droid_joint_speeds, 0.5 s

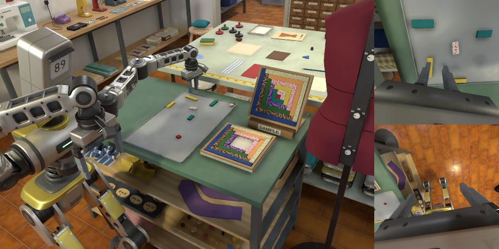R joints 150 17 -119 78 -35 99 -130, 394 -86 369, 0 0 -100, 0 -100 0, 110. L joints 75 110 -83 45 99 -89 -79, 74 776 87, 1 0 -100, -25 -97 0, 29. Torso joints 320. Base. Camera 1002 -487 927, -51 65 -56, 82 57 -8

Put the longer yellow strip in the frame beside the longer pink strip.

[0.00, 0.00, 0.00, 0.00, 0.00, 0.00, 0.00, 0.00, -0.01, -0.16, -0.01, -0.53, 0.00, -0.03, -0.14, 0.73, 0.000, 0.000, 0.000, 0.000]
